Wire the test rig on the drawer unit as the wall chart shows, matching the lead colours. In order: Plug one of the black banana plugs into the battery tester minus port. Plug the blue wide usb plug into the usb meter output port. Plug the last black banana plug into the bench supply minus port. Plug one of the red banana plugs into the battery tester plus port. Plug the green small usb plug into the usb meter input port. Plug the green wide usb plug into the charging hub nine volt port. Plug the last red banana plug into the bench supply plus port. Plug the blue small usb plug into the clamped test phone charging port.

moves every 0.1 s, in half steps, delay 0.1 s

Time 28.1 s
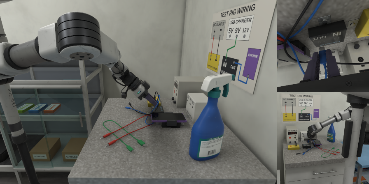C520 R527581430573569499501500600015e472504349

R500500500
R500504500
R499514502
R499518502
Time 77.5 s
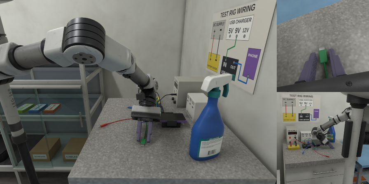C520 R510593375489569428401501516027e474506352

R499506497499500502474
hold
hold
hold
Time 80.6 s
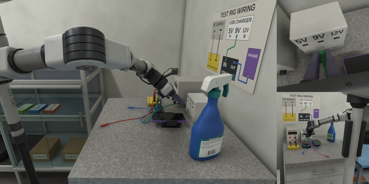C520 R557577427574567500499501400015e474511350

hold
R502502501
R510500502500498500500
R519500501
R517500500500498500500
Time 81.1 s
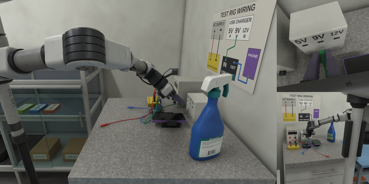C520 R559577427574567501500501400015e474511350

R511500500
R509498499
R509498499
R511500500
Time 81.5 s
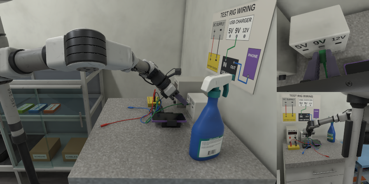C520 R561577427574567501500501400015e474512351

R513500501
R511500500
hold
hold
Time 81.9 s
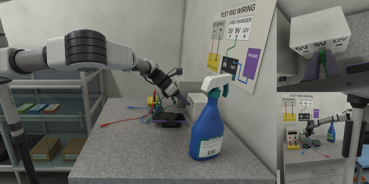C520 R562577427574567501500501400015e475512352

hold
R518502498
R524504499
hold
R515504499
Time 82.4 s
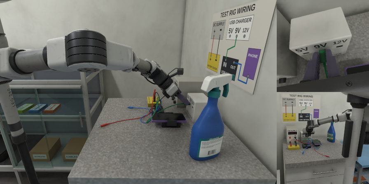C520 R563577427574568501500501400015e475512352

hold
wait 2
R504502500e499494502
R498502499
R496500500
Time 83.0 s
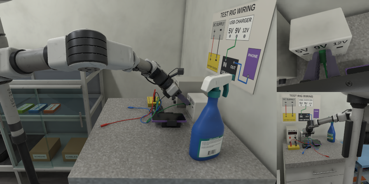C520 R563577427574567501500501400015e475511352

hold
hold
R496500499499500502510
hold
hold
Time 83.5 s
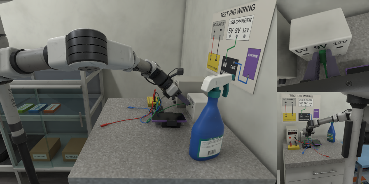C520 R563577427574567501501501400015e475511352

hold
hold
hold
R484480502
R466456500497498501500
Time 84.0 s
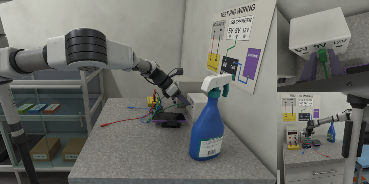C520 R563577427574567501500501400025e474510351

R454438497480486507500
R453432495461472517500e482440495
R453428495450462526500e487458499
R456426492446454531495e490472498
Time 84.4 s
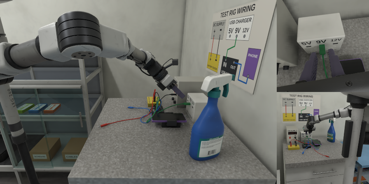C520 R553564426569572498514484402025e471500350

R459424491445450532500e495484502
R461422489446448535500e497488507
R461422489450446536500e503496514
R461422489453444538500e499482519
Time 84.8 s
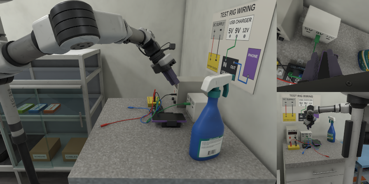C520 R545549424554584490551458425020e470497351

R457424488457442539500e495468524
R451426488459440540500e490460526
R441436486463440541500
R429448484466440543500
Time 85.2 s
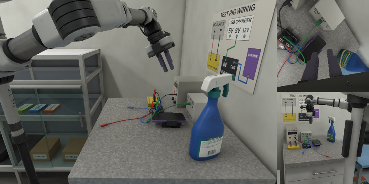C520 R535534422537591482586459468020e468490355

R417470481472440545500
R411488481476438546500
R410504478478438547500
R410512478481436549500e494498481
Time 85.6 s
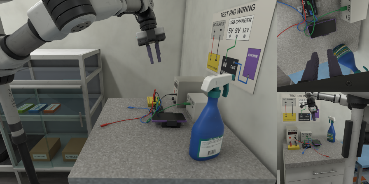C520 R518528418518595476598486515020e467488353

R409524480485436550500
R414532480490438550500
R421544483493438551500e507530481
R429556484497438552500e506524485
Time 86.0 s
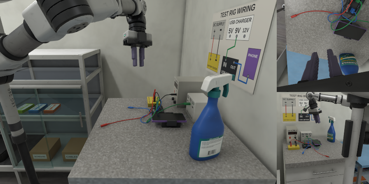C520 R501533414498595469580520556020e467491348

R439568487501440554500e510530491
R449574489505440555500e510526497
R457578490509440555500e513530501
R460580491512442554500e513528505
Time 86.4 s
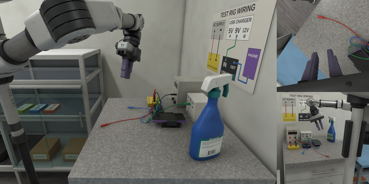C520 R489547411478591465537541583020e469496347

R462580494515444555500e512524509
R462580492519444557500e512524513
R464578493524446556500e514534509
R464576493526448555500e515538512
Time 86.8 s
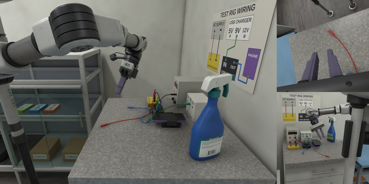C520 R481563409459583461485535592020e472502349

R466578493530452556500e515538516
R470574495529456552500e515542516
R480562497522470536500e512536513
R490544498512484520500e507514515
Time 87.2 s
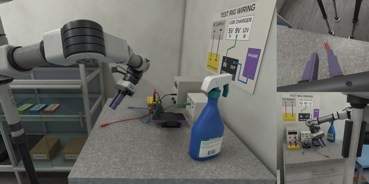C520 R475579408443572460447505585020e474510352

R498522499504494506500e502498511
Re500496504
hold
hold
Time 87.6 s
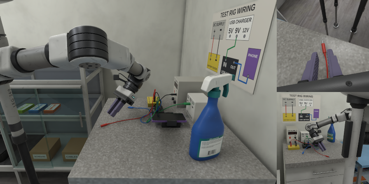C520 R474583408441570460443499582020e475510354

R479518488
R462534477
R461540474
R476536484
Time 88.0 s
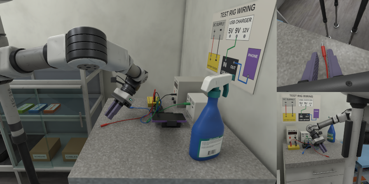C520 R469588405441570460443500582020e474512350

R488532491
R493526495
R496514499
hold
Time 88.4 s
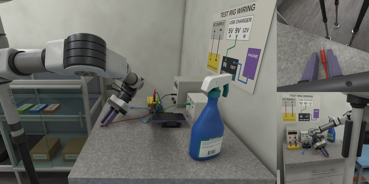C520 R467593403441570460443500582020e474514349

R498506499500500500480
hold
hold
hold
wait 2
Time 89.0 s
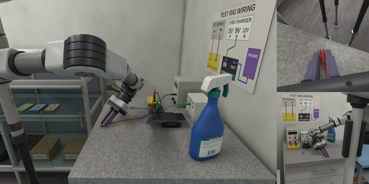C520 R467593404441570460443499582009e474515349

hold
hold
R501478498e496480499
R504454501503504497500e491466490
R513442518513526488500e478454462
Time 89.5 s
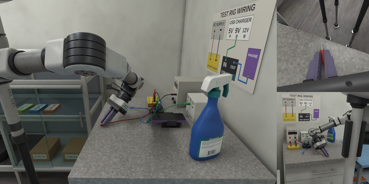C520 R467589404441571461444499583008e473511348

R521450534522552481500e469460437
R532458546529568479500e462470426
R538464553532570482500
R542468557532572484500
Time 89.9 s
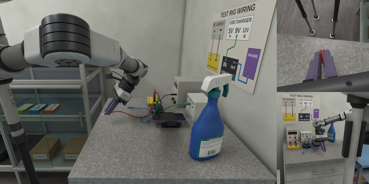C520 R472580412443582499481488597008e467505335

R546468558532572489500
R548468559535572492500e464510437
R550468560536572496500e465512441
R551466558534574500500e465514446
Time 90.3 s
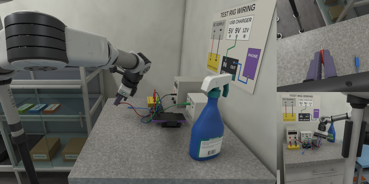C520 R482573424459580544528466590008e460506323

R553466557535574505500e470522454
R558466554535572509500e474518462
R563470554534572513500
R567474549532572517500
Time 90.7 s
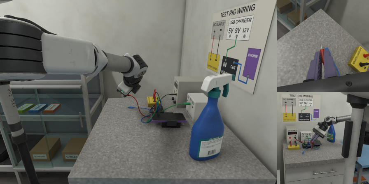C520 R494566435485564575568452555008e455509316

R569478548530572518500
R575482544526574521500
R579488541525574524500
R583494536522574526500
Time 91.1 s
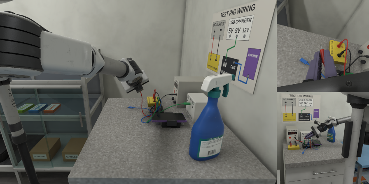C520 R508562444518549585591458505008e456504319

R584498532519574524500
R584502532514574525500e526390623
R585504535512576524500e526408639
R579508539509576523500e526438639
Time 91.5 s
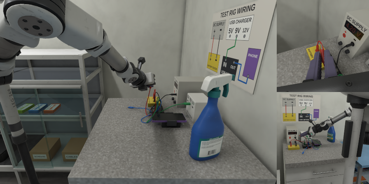C520 R525562451551545573586478454008e461486340

R572516542507574522500e529472631
R555526551506574524500e535506622
R542534557505576527500e543544611
R527542559502576529500e550582598
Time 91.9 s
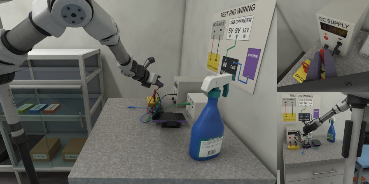C520 R537566461573553543554494416008e468486364

R520544555500574528500e550610592
R525542542501572526500e537602600
R535536526500568522500
R535526514501544513500
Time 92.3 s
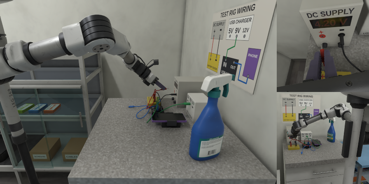C520 R543574469574567506507501400008e476505383

R532516506500518504500
R522506500
R508502501
hold
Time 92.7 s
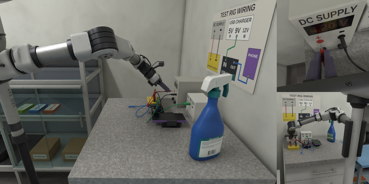C520 R547576469573569500499501400008e476509388

hold
hold
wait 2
R506504502499502502500
R509506504
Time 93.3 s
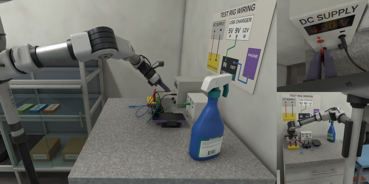C520 R547576469573569500499501400008e476509388

R510504502
R509500499
R509498499
R509500499
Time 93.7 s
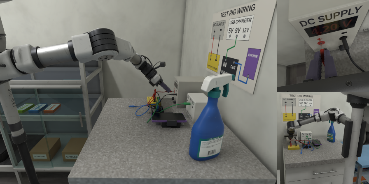C520 R549577470572569499498501400008e476510389

R511500500
R513500501
hold
hold
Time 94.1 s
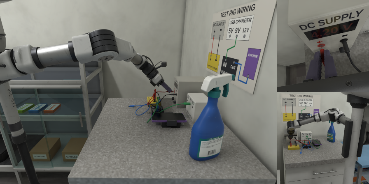C520 R551577470572570499498501400008e476511390

hold
hold
hold
R508502501
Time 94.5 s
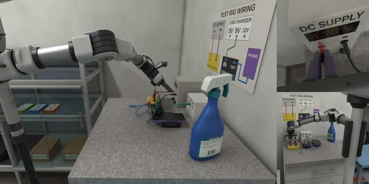C520 R551577470572570499498501400008e476511390

R517504500
R522504500
R526504499501500498500
hold
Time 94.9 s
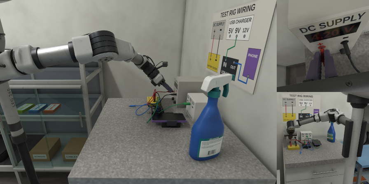C520 R552577470571570499498500400008e476512391

R523504500
R517504500
hold
hold
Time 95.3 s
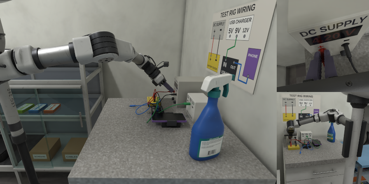C520 R553577470571570499498501400008e476512391

hold
hold
R506502500
R498500499
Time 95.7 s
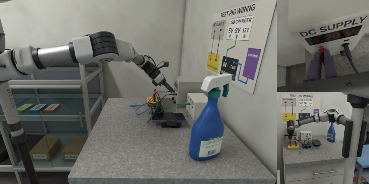C520 R553577470571570499498501400008e476512391

R496500499
hold
hold
R496500500500500500511
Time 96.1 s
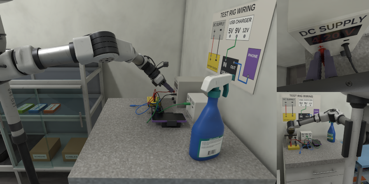C520 R553577470572569500498501400008e476512390

Re499492504
R496500500
hold
hold
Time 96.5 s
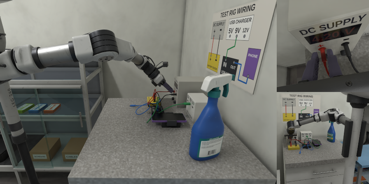C520 R552577470572569500498501400019e476511390

hold
hold
R485480501
R470458501504504501500
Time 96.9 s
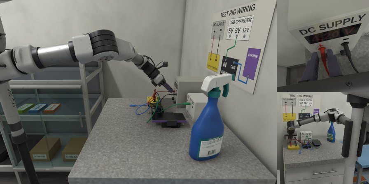C520 R552576470572569499498501400019e476510390

R460440500516516508500
R460436498530528516500
R465432497540540524500e494468476
R470432495547550529503
